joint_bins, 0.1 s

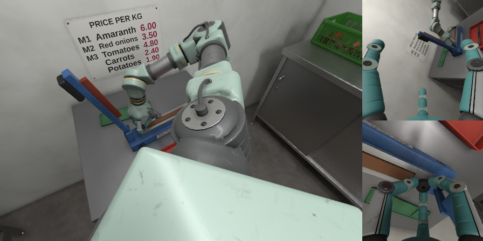R joints 68 83 -97 112 -121 71 142, 349 -454 97, 5 7 -100, 65 76 9, 21, tips 0 -17 145, 17 10 146, -16 11 146. L joints 89 52 -93 106 -16 48 142, 459 45 444, -9 -99 -7, -91 11 -41, 142, tips 0 82 147, 71 -41 147, -71 -41 147. Torso joints 482. Base. Head -73 51. Camera 48 -74 693, 19 -60 -77, -95 -30 0

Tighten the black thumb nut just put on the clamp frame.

126 127 130 128 127 130 149 15 128 126 129 132 130 130 124 131 130 128 128 128 128 128 128 128 255 128 128 128 128 128 128 128 128 128 128 128 128 128 128 128
